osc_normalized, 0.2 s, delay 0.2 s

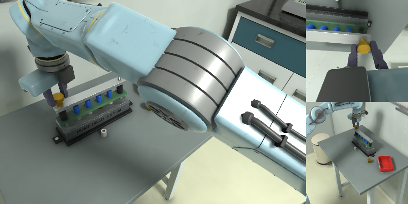R 729 221 150, 0 0 -100, -32 95 0, 29. Camera 297 335 527, 50 -52 -69, -65 -75 8

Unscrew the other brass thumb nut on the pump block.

[0.022, 0.014, 0.000, -0.002, -0.001, 0.501, 0.48]
